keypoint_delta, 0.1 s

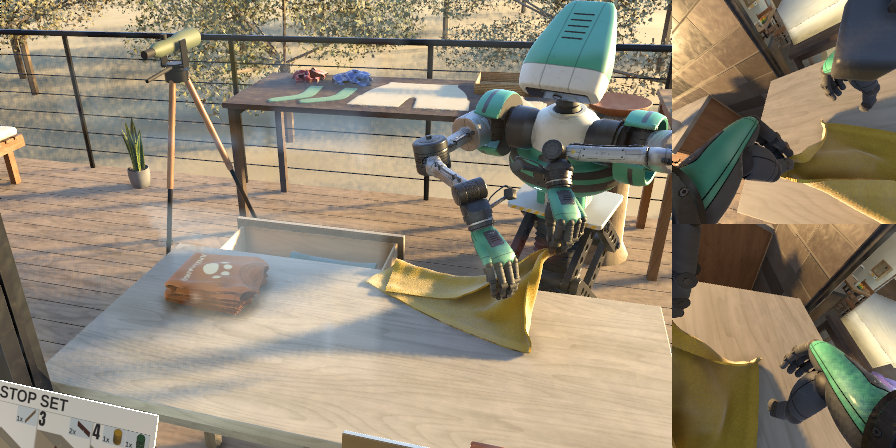R 341 779 1231, 3 100 5, 43 4 -90, 50, tips 15 15 124, 21 79 126, 4 79 125, -13 80 122, -28 82 109. L 483 734 1318, -9 100 -1, -16 0 99, 0, tips 14 -40 125, 21 -55 127, 3 -55 127, -12 -47 122, -27 -49 109. Base. Camera 1733, -2 45 89, 100 4 0

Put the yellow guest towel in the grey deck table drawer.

R521515490494501494497501505t500500500i500500500m500500500r500499500l500500500 L500500500t506459477i498526488m502514493r500500500l500500500 B500500500
